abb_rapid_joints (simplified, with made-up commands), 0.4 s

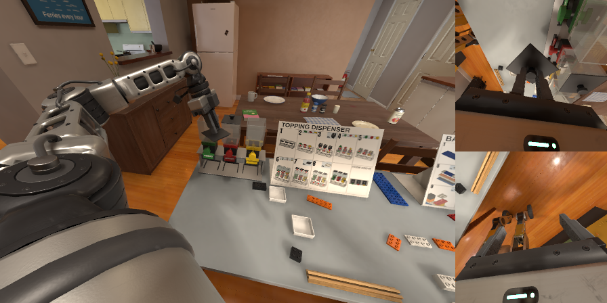R joints 102 78 -96 143 -84 91 -116, 272 -260 260, 0 0 -100, 0 -100 0, 110. L joints 77 85 -65 94 -73 91 125, 408 430 310, 15 -32 -94, 91 42 0, 20. Torso joints 472. Base. Head 45 38. Camera 101 61 578, 56 56 -61, 71 -71 0
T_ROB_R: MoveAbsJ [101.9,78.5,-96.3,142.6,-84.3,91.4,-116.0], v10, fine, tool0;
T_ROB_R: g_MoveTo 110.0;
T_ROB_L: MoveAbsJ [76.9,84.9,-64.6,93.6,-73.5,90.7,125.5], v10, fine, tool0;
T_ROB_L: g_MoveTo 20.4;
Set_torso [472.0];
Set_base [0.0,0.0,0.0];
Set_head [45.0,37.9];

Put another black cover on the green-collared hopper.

T_ROB_R: MoveAbsJ [102.5,78.5,-97.6,142.7,-84.7,90.9,-116.0], v20, fine, tool0;
T_ROB_L: MoveAbsJ [84.0,79.3,-62.6,80.7,-80.2,96.7,136.2], v200, fine, tool0;
T_ROB_L: g_MoveTo 0.0;
Set_torso [474.5];
